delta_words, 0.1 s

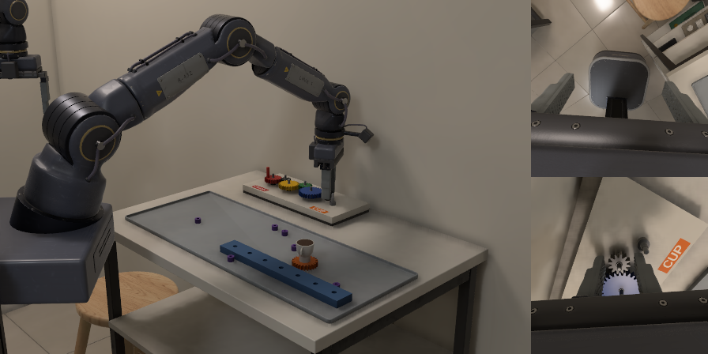R 142 569 1565, 0 100 0, -30 0 -95, 35. L -572 373 1602, 0 100 0, 100 0 3, 110. Base. Camera 615, 0 32 95, 100 1 0

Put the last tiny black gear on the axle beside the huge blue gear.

R down 1 tipaway 0 open 5 L right 0 tipaway 0 B500500500
